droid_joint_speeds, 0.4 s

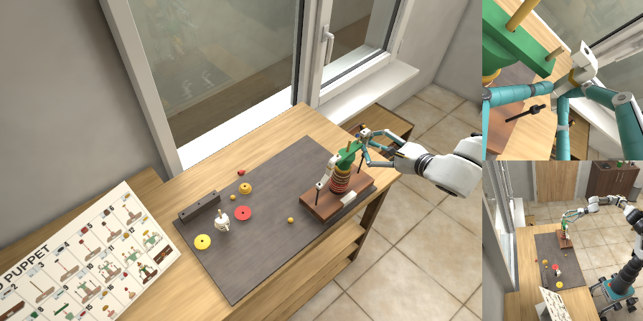R joints 126 118 -113 130 -137 53 -70, 501 -543 216, 84 -31 -45, -15 -93 35, 5, tips 0 -19 198, 4 2 200, -3 2 200. Torso joints 313. Base. Camera 232 157 950, 51 -40 -76, -68 -73 -7

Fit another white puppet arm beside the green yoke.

[0.13, -0.06, -0.14, 0.12, -0.20, 0.21, 0.25, 0.88, 0.000, 0.000, 0.000, 0.000, 0.000, 0.000, 0.000, 0.000, 0.000, 0.001, 0.000, 0.000, 0.000]
